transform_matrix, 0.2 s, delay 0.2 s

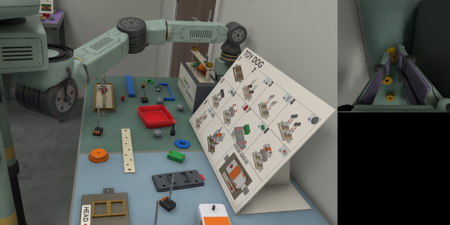R 854 122 30, -4 1 -100, -96 26 4, 11. Base. Camera 171 -737 497, 42 78 -46, 90 -43 10
matrix: -0.262 -0.964 -0.040 0.854 -0.965 0.262 0.012 0.122 -0.001 0.042 -0.999 0.030; gripper: 0.011
base: 0.000 0.000 0.000

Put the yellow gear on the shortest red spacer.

matrix: -0.262 -0.964 -0.040 0.853 -0.965 0.262 0.011 0.120 0.000 0.042 -0.999 0.065; gripper: 0.000
